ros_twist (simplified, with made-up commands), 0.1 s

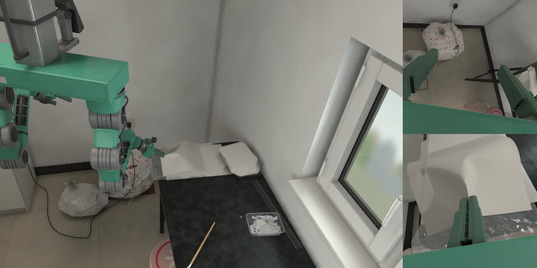R 396 -353 68, 31 -76 -57, -93 -37 0, 1. L 452 264 283, 66 -34 -67, -7 -92 39, 104. Base. Camera -948 -721 1264, 80 10 -59, 18 -98 8

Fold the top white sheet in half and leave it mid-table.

right_twist: {linear: {x: -0.012, y: -0.014, z: 0.036}, angular: {x: 0.13, y: -0.03, z: -0.35}}
right_gripper: {position: 0.000}
left_twist: {linear: {x: 0.000, y: 0.000, z: 0.000}, angular: {x: 0.00, y: 0.00, z: 0.00}}
left_gripper: {position: 0.104}
cmd_vel: {linear: {x: 0.000, y: 0.000}, angular: {z: 0.00}}
